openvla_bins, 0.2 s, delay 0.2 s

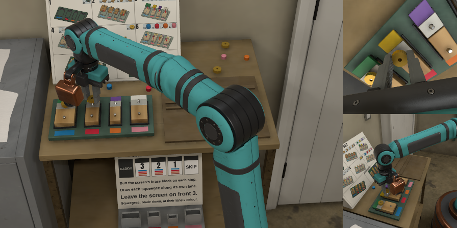R -240 -51 1722, 1 73 69, 89 30 -33, 24. Camera 1211, -1 -73 -69

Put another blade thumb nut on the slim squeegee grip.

128 129 129 128 128 128 0
